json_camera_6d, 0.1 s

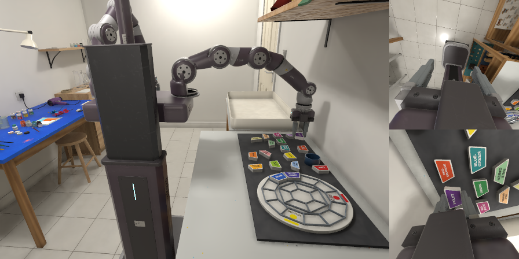R 511 21 1079, 3 93 38, -97 -6 22, 36. L -266 -192 1321, 3 92 38, 99 1 -12, 94. Base. Camera 1342, -4 -92 -38
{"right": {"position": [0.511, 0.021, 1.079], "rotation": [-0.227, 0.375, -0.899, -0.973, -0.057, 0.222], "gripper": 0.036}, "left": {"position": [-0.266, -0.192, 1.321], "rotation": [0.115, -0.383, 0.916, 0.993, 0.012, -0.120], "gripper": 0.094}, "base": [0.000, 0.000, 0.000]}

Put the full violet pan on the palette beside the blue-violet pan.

{"right": {"position": [0.497, 0.030, 1.033], "rotation": [-0.064, 0.381, -0.922, -0.998, -0.002, 0.068], "gripper": 0.026}, "left": {"position": [-0.266, -0.192, 1.320], "rotation": [0.115, -0.385, 0.916, 0.993, 0.011, -0.120], "gripper": 0.094}, "base": [0.000, 0.000, 0.000]}
